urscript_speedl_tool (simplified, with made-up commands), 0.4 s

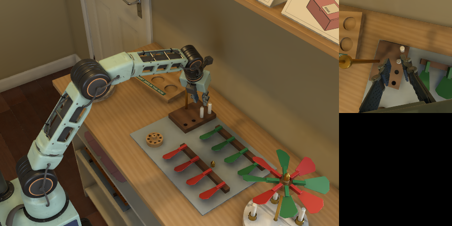R 103 1036 1239, 17 92 36, 90 1 -44, 28. Base. Camera 2019, -1 67 75, 100 2 0

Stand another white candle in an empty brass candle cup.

speedl(in_tool([-0.004, 0.015, 0.024, 0.00, 0.00, 0.00]), a=5)
rq_move(204)
set_base([0.000, 0.000, 0.000])
